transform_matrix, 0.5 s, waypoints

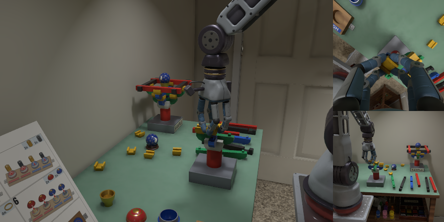R 637 -56 962, 0 1 -100, 71 -71 -1, 6, tips 19 -11 146, 18 11 146, -18 11 146, -18 -12 146. Base. Camera 494 672 1263, 35 -88 -32, -93 -36 -2
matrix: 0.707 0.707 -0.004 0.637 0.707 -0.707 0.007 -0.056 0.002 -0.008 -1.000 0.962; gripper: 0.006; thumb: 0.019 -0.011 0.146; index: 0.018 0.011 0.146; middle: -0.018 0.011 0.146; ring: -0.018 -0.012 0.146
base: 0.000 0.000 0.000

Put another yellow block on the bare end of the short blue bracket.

matrix: 0.706 0.708 0.000 0.638 0.708 -0.706 0.000 -0.056 0.000 0.000 -1.000 0.947; gripper: 0.000; thumb: 0.017 0.002 0.140; index: 0.019 -0.010 0.135; middle: -0.017 -0.009 0.137; ring: -0.017 0.009 0.135
